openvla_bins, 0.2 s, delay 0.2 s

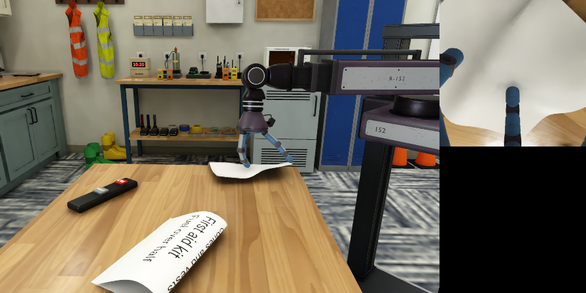R 91 46 952, -3 99 14, 24 14 -96, 115, tips 0 -71 147, 97 56 127, -12 7 147. Camera 1260, 1 -95 -31

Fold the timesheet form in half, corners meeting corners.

128 129 128 142 128 127 206 128 128 128 128 128 128 128 128 128
